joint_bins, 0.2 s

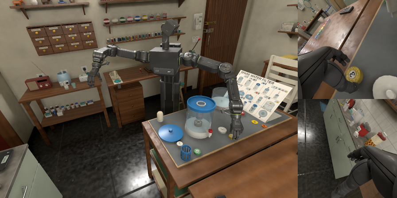R joints 124 57 -117 84 -89 60 -153, 611 -354 1133, 1 0 -100, 100 0 1, 81, tips 13 -10 103, 18 89 104, 3 90 105, -11 90 102, -24 88 86. L joints 62 77 -96 65 98 -20 2, 483 607 802, 0 -1 -100, -96 -27 0, 53, tips 13 -7 105, 20 -74 106, 5 -72 105, -8 -33 56, -18 -33 50. Torso joints 722. Base. Camera 1368 412 1570, -78 -36 -52, -39 92 -7

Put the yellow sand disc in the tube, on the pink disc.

128 128 128 128 128 128 128 255 128 128 128 128 128 128 128 128 128 128 128 128 128 128 128 125 125 128 125 130 131 126 158 128 128 128 128 129 128 128 128 128 128 127 128 128 128 128 128 128 128 128
